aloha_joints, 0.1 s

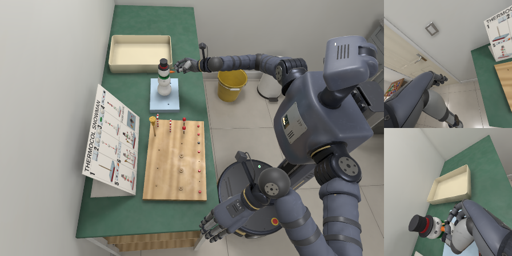R joints -5 54 7 123 11 -70 148, 541 -456 198, 92 18 -35, 5 -94 -34, 1, tips 17 35 106, 18 57 108, 7 44 65, -10 42 57, -22 41 52. L joints 96 69 -65 124 73 -105 70, 462 316 349, 0 0 -100, -92 -38 0, 96, tips 15 12 123, 21 -106 124, 4 -106 125, -13 -107 122, -28 -104 102. Torso joints 691. Base. Camera 619 469 1090, -12 -53 -84, -99 11 7
[1.673, 1.198, -1.127, 2.170, 1.266, -1.826, 1.222, 1.00, 0.015, 0.012, 0.123, 0.021, -0.106, 0.124, 0.004, -0.106, 0.125, -0.013, -0.107, 0.122, -0.028, -0.104, 0.102, -0.094, 0.948, 0.118, 2.150, 0.195, -1.217, 2.579, 0.01, 0.017, 0.035, 0.106, 0.018, 0.057, 0.108, 0.007, 0.044, 0.065, -0.010, 0.042, 0.057, -0.022, 0.041, 0.052, 0.691, 0.000, 0.000, 0.000]

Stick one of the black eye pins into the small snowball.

[1.672, 1.198, -1.127, 2.169, 1.266, -1.825, 1.221, 1.00, 0.015, 0.012, 0.123, 0.021, -0.106, 0.124, 0.004, -0.106, 0.125, -0.013, -0.107, 0.122, -0.028, -0.104, 0.102, -0.076, 0.923, 0.100, 2.150, 0.147, -1.232, 2.598, 0.00, 0.018, 0.036, 0.105, 0.019, 0.052, 0.105, 0.007, 0.044, 0.065, -0.010, 0.042, 0.058, -0.021, 0.040, 0.053, 0.691, 0.000, 0.000, 0.000]
